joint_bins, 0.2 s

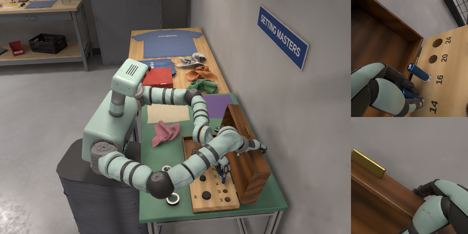R joints 106 57 -65 78 -111 66 -160, 693 -98 1044, 7 34 -94, 95 26 16, 81, tips 13 -11 103, 18 91 103, 3 90 105. L joints 107 27 -74 86 83 -86 91, 583 -100 907, 4 1 -100, -93 37 -4, 6, tips 14 -31 104, 18 -48 105, 4 -50 105. Torso joints 140. Base. Camera 539 -955 1847, -14 79 -60, 99 16 -2

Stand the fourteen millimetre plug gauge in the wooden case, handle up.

128 128 128 128 128 128 128 255 128 128 128 128 128 128 128 128 128 128 128 128 128 128 128 128 9 127 142 133 129 119 131 128 120 131 128 128 128 128
